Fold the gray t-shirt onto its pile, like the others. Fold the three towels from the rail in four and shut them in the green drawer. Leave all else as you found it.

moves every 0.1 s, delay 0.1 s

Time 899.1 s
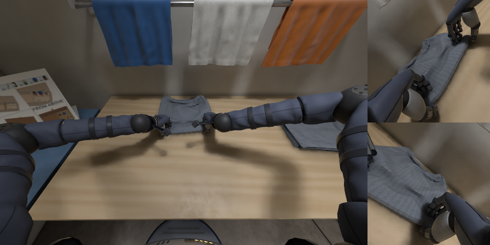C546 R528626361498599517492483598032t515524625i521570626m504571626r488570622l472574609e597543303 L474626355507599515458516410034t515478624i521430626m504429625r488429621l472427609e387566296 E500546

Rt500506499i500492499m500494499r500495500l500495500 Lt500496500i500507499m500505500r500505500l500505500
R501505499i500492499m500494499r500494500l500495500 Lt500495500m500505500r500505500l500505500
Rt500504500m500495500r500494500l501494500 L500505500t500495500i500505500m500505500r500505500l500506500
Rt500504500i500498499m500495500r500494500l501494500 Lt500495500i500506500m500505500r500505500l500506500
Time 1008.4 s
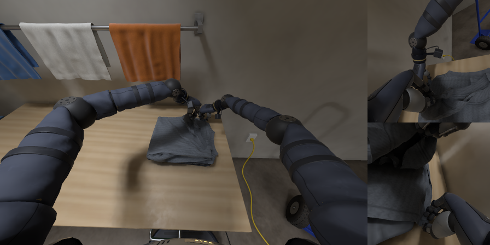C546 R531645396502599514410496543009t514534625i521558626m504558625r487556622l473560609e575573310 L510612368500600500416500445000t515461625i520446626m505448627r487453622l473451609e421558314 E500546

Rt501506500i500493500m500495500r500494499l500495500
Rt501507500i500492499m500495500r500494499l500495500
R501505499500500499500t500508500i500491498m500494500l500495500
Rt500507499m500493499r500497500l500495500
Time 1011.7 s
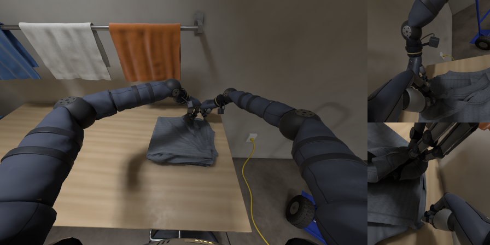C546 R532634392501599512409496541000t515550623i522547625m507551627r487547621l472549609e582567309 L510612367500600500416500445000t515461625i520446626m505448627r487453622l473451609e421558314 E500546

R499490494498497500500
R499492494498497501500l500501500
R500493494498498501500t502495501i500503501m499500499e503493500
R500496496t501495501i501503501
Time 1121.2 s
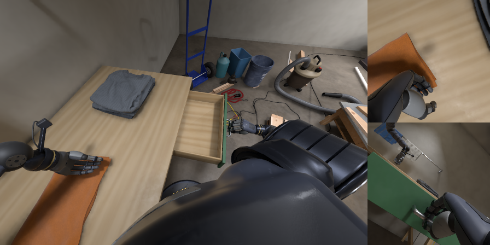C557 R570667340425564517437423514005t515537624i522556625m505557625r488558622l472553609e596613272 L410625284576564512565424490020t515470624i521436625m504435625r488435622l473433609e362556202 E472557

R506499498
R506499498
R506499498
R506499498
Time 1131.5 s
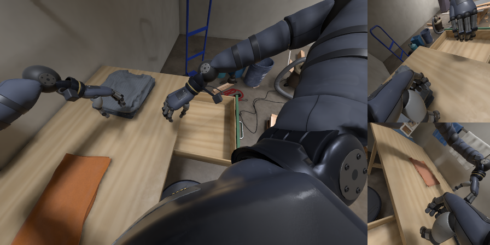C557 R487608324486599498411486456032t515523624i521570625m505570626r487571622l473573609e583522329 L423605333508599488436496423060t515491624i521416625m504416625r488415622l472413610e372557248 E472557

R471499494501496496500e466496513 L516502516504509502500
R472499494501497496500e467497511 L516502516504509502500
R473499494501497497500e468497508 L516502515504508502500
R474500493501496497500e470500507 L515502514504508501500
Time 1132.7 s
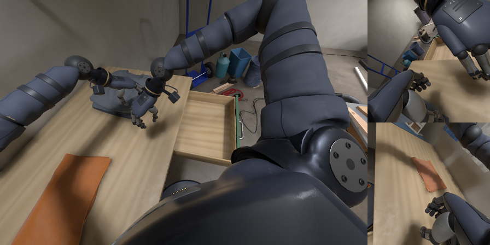C557 R461607318500600499416500445032t515523624i521570625m505570626r487571622l473573609e550524340 L438608349500600500417500445060t515491624i521416625m504416625r488415622l472413610e386560266 E472557

hold
hold
hold
R500500500 L500500499
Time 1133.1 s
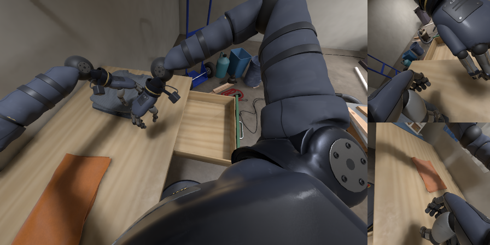C557 R461607318500600499416500445032t515523624i521570625m505570626r487571622l473573609e550524340 L439608349500600500417500444060t515491624i521416625m504416625r488415622l472413610e386560266 E472557

hold
hold
hold
B500500502
B500500509
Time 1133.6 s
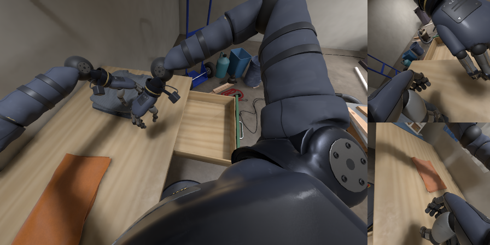C557 R461607318500600499416500445032t515523624i521570625m505570626r487571622l473573609e550524340 L438608349500600500417500444060t515491624i521416625m504416625r488415622l472413610e386560266 E472557

B500500520
B500500531
L498500499 B500500542
L498500499 B500500551
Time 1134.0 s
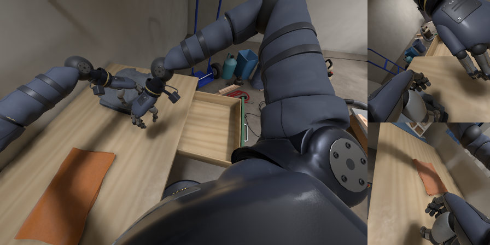C557 R461607318500600499416499445032t515523624i521570625m505570626r487571622l473573609e552524339 L438608349500600500417500444060t515491624i521416625m504416625r488415622l472413610e386560268 E472557

R499499499 B500500559
R499499499501499500500 B500500565
B500500571
R500500499500500500500 L499500499 B500500575
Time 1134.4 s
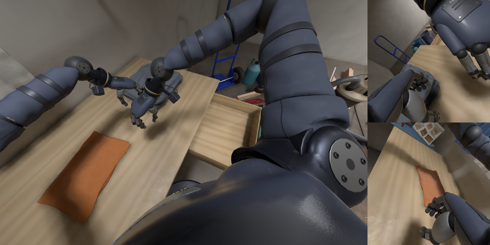C557 R461607318500600500417500444032t515523624i521570625m505570626r487571622l473573609e553524339 L438608349500600500417500444060t515491624i521416625m504416625r488415622l472413610e387560269 E472557

B500500578
B500500578
B500500578
B500500576
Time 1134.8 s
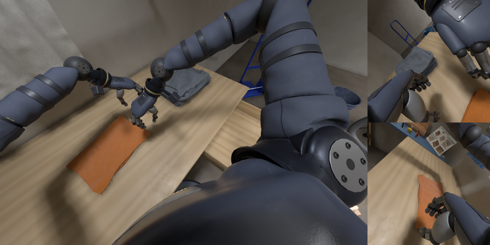C557 R461607317500600499417500445032t515523624i521570625m505570626r487571622l473573609e553524339 L438608349500600500417500444060t515491624i521416625m504416625r488415622l472413610e387560269 E472557

B500500572
B500500566
B500500560
B500500552
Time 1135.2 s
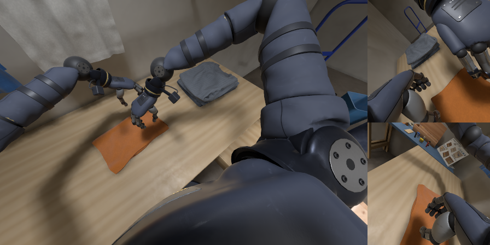C557 R461607317500600499417500445032t515523624i521570625m505570626r487571622l473573609e553524339 L438608349501600500417500444060t515491624i521416625m504416625r488415622l472413610e387560268 E472557

B500500543
B500500532
R501500501 L502500501 B500500522
B500500511
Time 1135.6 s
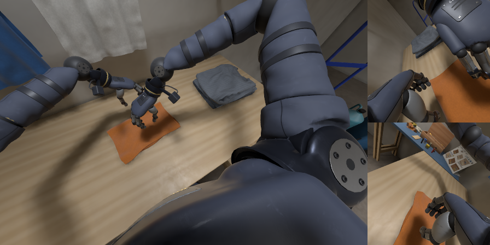C557 R461607318500600500417500445032t515523624i521570625m505570626r487571622l473573609e551524340 L438608349501600500417500444060t515491624i521416625m504416625r488415622l472413610e386560267 E472557

L502499501
hold
hold
hold
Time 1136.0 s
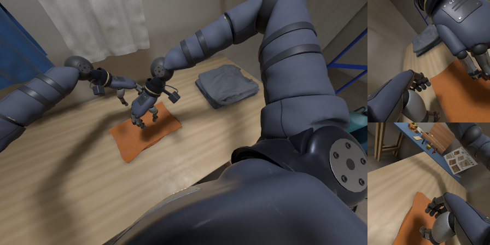C557 R461607318500600500417500445032t515523624i521570625m505570626r487571622l473573609e550524340 L438608349500600500417500444060t515491624i521416625m504416625r488415622l472413610e386560266 E472557

hold
E510497
E535489
E567480
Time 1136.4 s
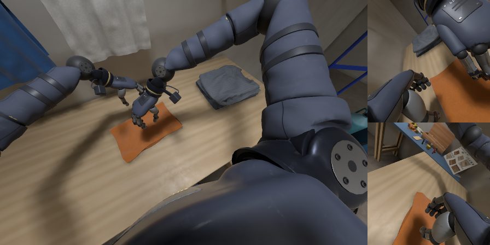C557 R463607318500600500416500446032t515523624i521570625m505570626r487571622l473573609e552524339 L441608351500600500416500446060t515491624i521416625m504416625r488415622l472413610e387560268 E473557

E591473
E595471
E577477
hold
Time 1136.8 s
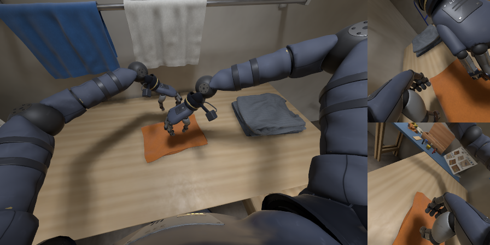C550 R496610323500600500402500480032t515523624i521570625m505570626r487571622l473573609e587526311 L487610361500600500402500479060t515491624i521416625m504416625r488415622l472413610e407562303 E494551

hold
hold
hold
hold
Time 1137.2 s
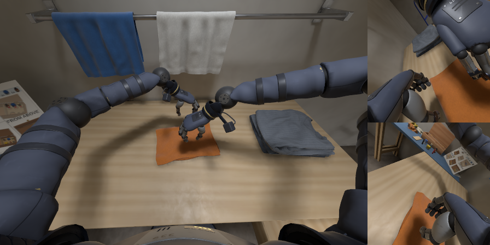C549 R506610322500600500400500491032t515523624i521570625m505570626r487571622l473573609e595527300 L502611361500600500400500490060t515491624i521416625m504416625r488415622l472413610e416563312 E500549

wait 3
R502500500500501500500
R507499501500503500500
R513499503499505499500
R519499504498506499500e512495490
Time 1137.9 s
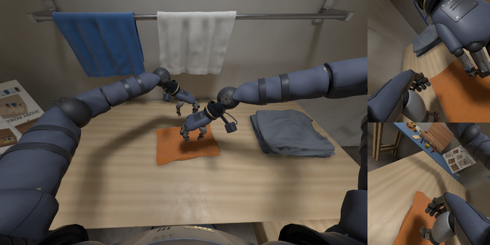C549 R508610322500600499400500494032t515523624i521570625m505570626r487571622l473573609e596527299 L502611361500600500400500490060t515491624i521416625m504416625r488415622l472413610e416563312 E500549

R524498504498509500500e515493486
R528498503498511500500e519492482
R532497502497513500500e521493479
R535497500496515501500e523494475
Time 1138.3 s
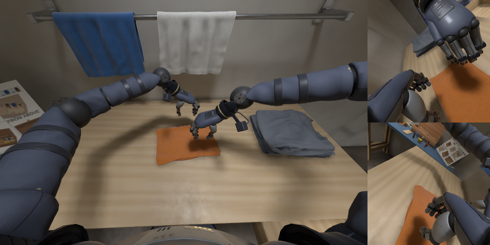C549 R519610324500600496400500508032t515523624i521570625m505570626r487571622l473573609e603524293 L502611361500600500400500490060t515491624i521416625m504416625r488415622l472413610e416563312 E500549

R537496498495517502500e525495471
R537496496494518503500e527497468
R536496492493519505500e527501465
R534497489493521507500e527504461
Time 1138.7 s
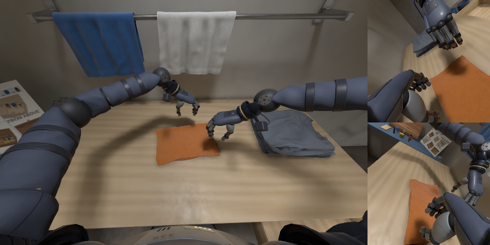C549 R535608322493599489406497534032t515523624i521570625m505570626r487571622l473573609e614522280 L502611361500600500400500490060t515491624i521416625m504416625r488415622l472413610e416563312 E500549

R530497487492521510500e527509458
R525497485492520511500
R521498484493518512500
R517498485494516513500e522528456
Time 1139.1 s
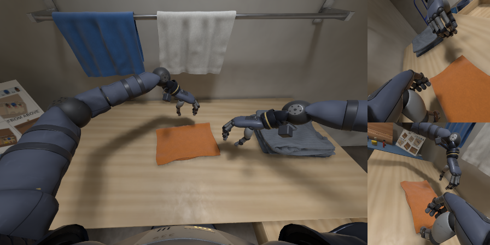C549 R547606316473595483422489562032t515523624i521570625m505570626r487571622l473573609e626526262 L502610361500600500400500490060t515491624i521416625m504416625r488415622l472413610e416563312 E500549

R513498487495512513500
R509499489497507511500
R505501492499503509500
R503503495501499507500e504544480
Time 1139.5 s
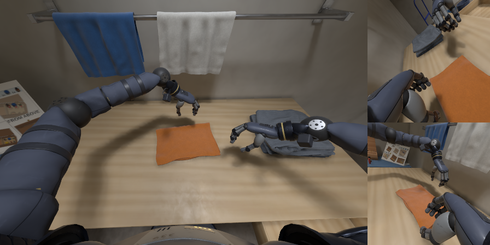C549 R551606311453587484436480574032t515523624i521570625m505570626r487571622l473573609e634542244 L502611361500600500400500490060t515491624i521416625m504416625r488415622l472413610e415563312 E500549

R500505497503495504500e501548485
R496506499504493503500e498549492
R491507501504491502500e494548502
R485508502504490501500
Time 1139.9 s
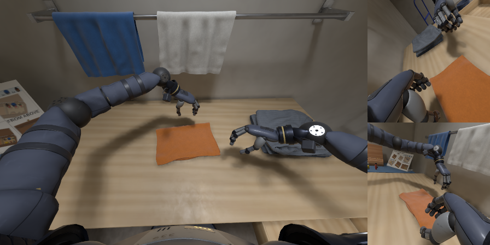C549 R550608310449584484432472568032t515523624i521570625m505570626r487571622l473573609e635562237 L502611361500600500400500490060t515491624i521416625m504416625r488415622l472413610e415563312 E500549

R480507504504489500500
R475506505505487499500
R472505506506486498500
R470503506506486497500
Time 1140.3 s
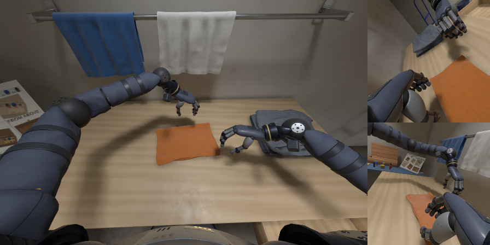C549 R541611312452586481421468552032t515523624i521570625m505570626r487571622l473573609e629582244 L502611361500600500400500490060t515491624i521416625m504416625r488415622l472413610e416563312 E500549

R468501506506486496500
R468499507507485494500e477517540
R469497507507485493500e477510541
R470496506508486492500
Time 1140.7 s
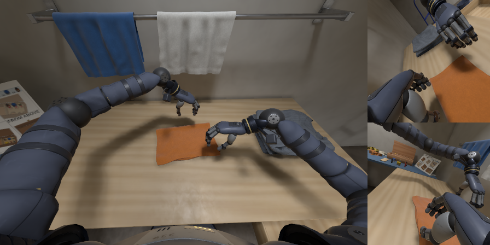C549 R527612315464591479409470530032t515523624i521570625m505570626r487571622l473573609e620593260 L502611361500600500400500490060t515491624i521416625m504416625r488415622l472413610e416563312 E500549

R471495505508487492500
R474494505508488492500
R476494505508489491500
R479494504508490491500
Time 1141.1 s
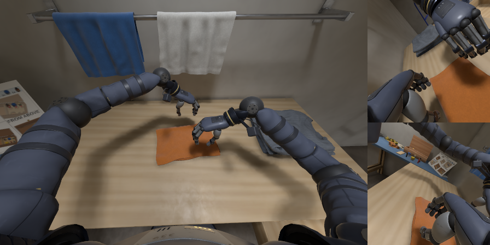C549 R516610317479597485402480509032t515523624i521570625m505570626r487571622l473573609e609595277 L502611361500600500400500490060t515491624i521416625m504416625r488415622l472413610e416563312 E500549

R482493504508492492500
R484494504507493493500e484489523
R487494503506494493500
R490495503506495494500
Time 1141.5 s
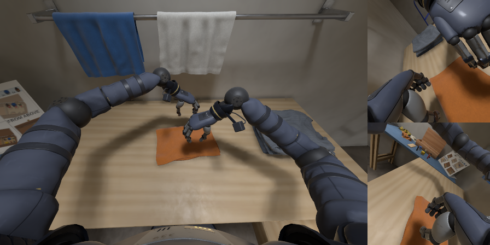C549 R509607320493600494400493495032t515523624i521570625m505570626r487571622l473573609e600592289 L502611361500600500400500490060t515491624i521416625m504416625r488415622l472413610e416563312 E500549

R492496502505496496500
R494497501503497497500
R496498500502498498500
hold
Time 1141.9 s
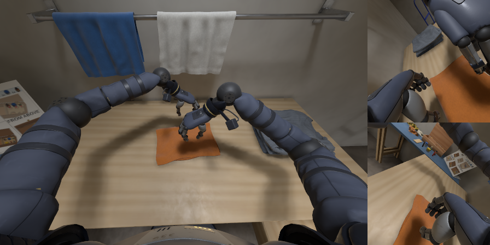C549 R506606321500600499401500489032t515523624i521570625m505570626r487571622l473573609e595589295 L502611361500600500400500490060t515491624i521416625m504416625r488415622l472413610e416563312 E500549

hold
R500505500t500498501i500502500m499502500r500502500l500502500 L500505499
R499512500t500490501i500510500m499510500r500511500l500511500 L499510499
R499516500t500487500i500514500m500514500r500512500l500514500 L498514500
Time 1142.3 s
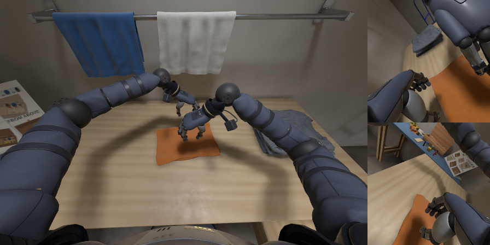C549 R506607321500600500401500489035t515522624i521571625m504571626r487572622l473574610e594589295 L502612361500600500400500491060t515491624i521416625m504416625r488415622l472413610e416563312 E500549

R498518501r500511500 L498516500
R498520501 L498517499
R498521500 L498518499
R498522500 L498519499500499500500
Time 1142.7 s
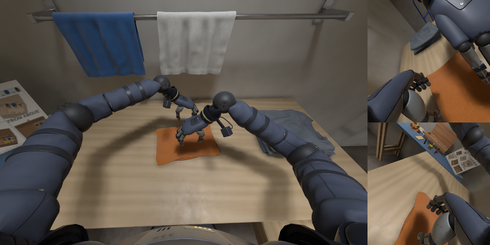C549 R505616321500600500401500489059t515510624i521584625m504584626r487584622l473587609e594593293 L501619360500600500400500490060t515491624i521416625m504416625r488415622l472413610e415567311 E500549

R498523500 L498520499
R498523500 L498520499
R498523501 L498520499
R498522501 L498519499e500506498
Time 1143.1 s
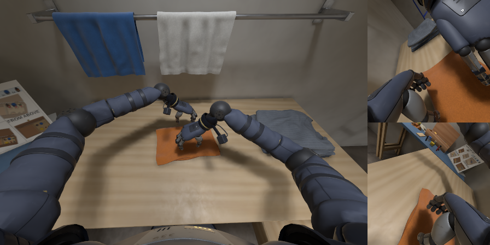C549 R504626321500600500401500489060t515510624i521584625m504585626r487584622l473587609e594597290 L500628360500600499401500490060t515491624i521416625m504416625r488415622l472413610e415572310 E500549

R498522500 L498518499
R498520500 L498517499501499500500
R498518500 L498517499
R499516501 L498514500
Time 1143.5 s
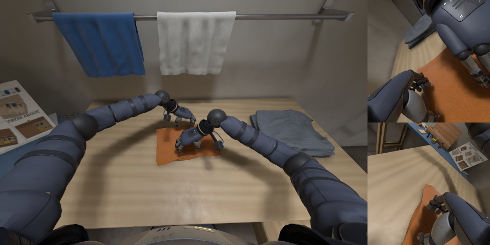C549 R503635322500600500401500489060t515510624i521584625m504585626r487584622l473587609e593601287 L499636360500600500401500489060t515491624i521416625m504416625r488415622l472413610e415575310 E500549

R499514500 L499511499
R500508500 L500506499
hold
R500500500
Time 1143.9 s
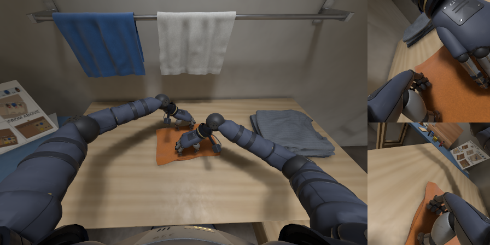C549 R503640322500600500401500489060t515510624i521584625m504585626r487584622l473587609e592603286 L499640360500600500401500489060t515491624i521416625m504416625r488415622l472413610e416578309 E500549

L499500500
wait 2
R500499500
R499499500 L500499500
hold
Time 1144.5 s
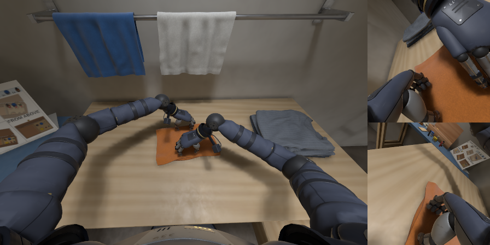C549 R503640322500600500401500489060t515510624i521584625m504585626r487584622l473587609e593603286 L498640360500600500401500489060t515491624i521416625m504416625r488415622l472413610e416578309 E500549

hold
hold
L500501500
R500502500 L500502500
R500504500 L500504499
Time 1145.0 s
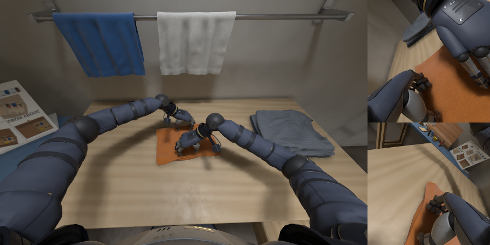C549 R503640322500600500401500489060t515510624i521584625m504585626r487584622l473587609e592603286 L498640360500600500401500489060t515491624i521416625m504416625r488415622l472413610e416578309 E500549

R500504500 L500504500
R500503500 L500504500
R500504500 L500503500
R500504500 L500503500
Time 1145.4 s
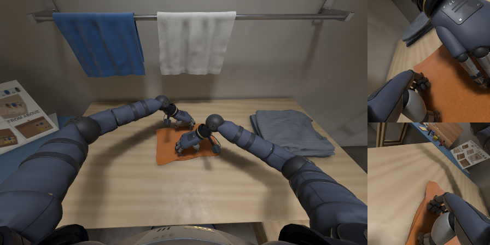C549 R503642322500600500401500489060t515510624i521584625m504585626r487584622l473587609e592603286 L498642360500600500401500489060t515491624i521416625m504416625r488415622l472413610e416579309 E500549

R500504499 L500504500
hold
R500503500 L500503500
Lm501499500
hold
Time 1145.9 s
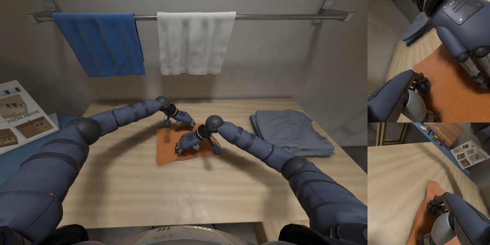C549 R503643322500600500401500489060t515509624i521584625m504584625r487584622l473587609e592604286 L498643360500600500401501489060t515491624i521416625m504416625r488415622l472413610e416580309 E500549

Lm501499501r499500500
Rm499500499 Lm500499501
Lt501499500
Rt501506500i500496500m500496500r500496500l500497500 Lt501495500i500505500m500503500r500504500l500503500
R501503500i500495500r500495500l500496500 Lt500494500m500505500r500505500l500504500
Rt500506500m500496501 Li500505500
R501504500t500505500i500495500m500495500r500495500l500497500 L499504500t500495500i500505500m500505500r500505500l500503500
Ri500495500m500495500r500495500l500497500 Lt500496500i500505500m500505500r500505500l500503500
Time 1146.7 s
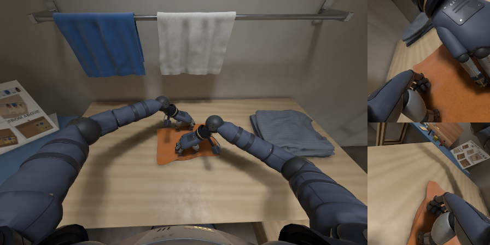C549 R502643322499600500401500489054t515512624i521581625m504581625r487580622l473583610e592604286 L499643360501600501401501489053t515487624i521419625m504420625r487419622l472417610e416580309 E500549

Rt500505500i500495500m500495500r500494500l500497500 Lt500496500m500505500r500505500l500503500
Ri500495500m500495500r500494500l500497500 L499504500t500496500i500505500m500505500r500505500l500503500
Ri500495500m500495500r500494500l500497500 Lt500496500i500505500m500505500r500506500l500503500
Rt500505500i500495500m500495500r500494500l500497500 L499505500t500495500m500505500r500506500l500503500
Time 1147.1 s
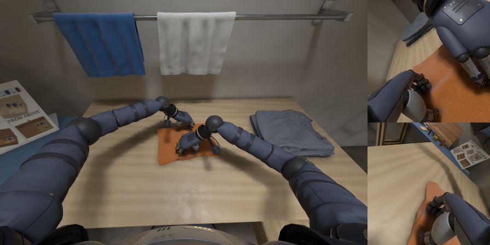C549 R502643322499600501401499489047t515515624i521577625m504577625r487574622l473580610e592604286 L499643360501600501401501489047t515485624i521423625m504424625r488425622l472420610e416580309 E500549

Ri500495500m500495500r500494500l500497500 Li500505500m500505500r500506500l500503500
R501505500t500505500i500495500m500495500r500494500l500497500 Lt500495500i500505500m500505500r500506500l500503500
Rt500505500i500495500m500495500r500494500l500496500 Lt501495500m500505500r500506500l500503500
R501504500t500505500i500495500m500495500r500494500 Lt501495500i500505500m500505500r500506500l500503500
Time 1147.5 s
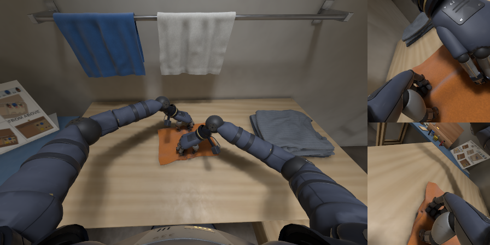C549 R502643322499600501401499489040t515517624i521572626m504571625r487566622l473576610e592604286 L499643360501600501401501489040t514483624i521427625m504429625r488432622l472424610e416580309 E500549

Rt501506500i500494500m500495500r500494499l500496500 Lt501494500i500505500m500505500r500506500l500504500
Rt501506500i500494500m500495500r500494499l500496500 Li500505500m500505500r500506500l500504500
Rt501506500i500494500m500495500r500494500l500496500 Lt500494500i500506500m500505500r500506499l500504500
Rt501507500i500494500m500495500r500495500l500495500 L498504500t500494500i500506500m500505500r500506499l500505500
